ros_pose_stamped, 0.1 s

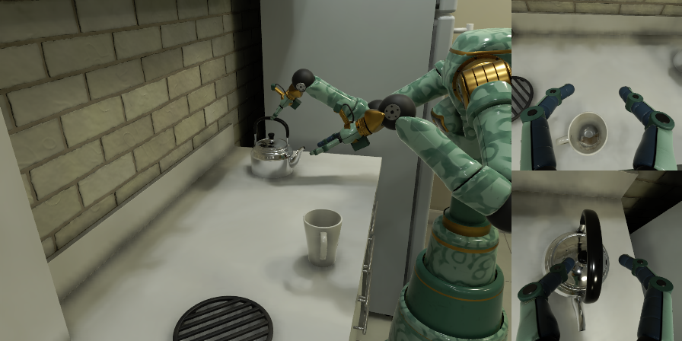R 587 -138 208, 62 -34 -70, -13 -93 34, 39, tips 0 -25 96, 0 24 97. L 355 318 269, 86 -8 -50, -9 -100 0, 39, tips 0 25 97, 0 -25 97. Camera 199 1107 565, 32 -86 -39, -94 -33 -5
right_pose: {position: {x: 0.5870, y: -0.1383, z: 0.2080}, orientation: {x: 0.923, y: -0.001, z: 0.337, w: 0.185}}
right_gripper: {position: 0.0386}
right_thumb: {thumb_x: 0.0000, thumb_y: -0.0251, thumb_z: 0.0963}
right_index: {index_x: 0.0000, index_y: 0.0244, index_z: 0.0968}
left_pose: {position: {x: 0.3549, y: 0.3183, z: 0.2691}, orientation: {x: 0.866, y: -0.041, z: 0.499, w: 0.023}}
left_gripper: {position: 0.0391}
left_thumb: {thumb_x: 0.0000, thumb_y: 0.0253, thumb_z: 0.0968}
left_index: {index_x: 0.0000, index_y: -0.0247, index_z: 0.0969}

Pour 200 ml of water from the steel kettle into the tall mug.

right_pose: {position: {x: 0.6028, y: -0.1462, z: 0.1874}, orientation: {x: 0.923, y: -0.002, z: 0.337, w: 0.185}}
right_gripper: {position: 0.0309}
right_thumb: {thumb_x: 0.0000, thumb_y: -0.0237, thumb_z: 0.0958}
right_index: {index_x: 0.0000, index_y: 0.0225, index_z: 0.0962}
left_pose: {position: {x: 0.3548, y: 0.3182, z: 0.2690}, orientation: {x: 0.866, y: -0.041, z: 0.498, w: 0.023}}
left_gripper: {position: 0.0393}
left_thumb: {thumb_x: 0.0000, thumb_y: 0.0254, thumb_z: 0.0970}
left_index: {index_x: 0.0000, index_y: -0.0250, index_z: 0.0969}
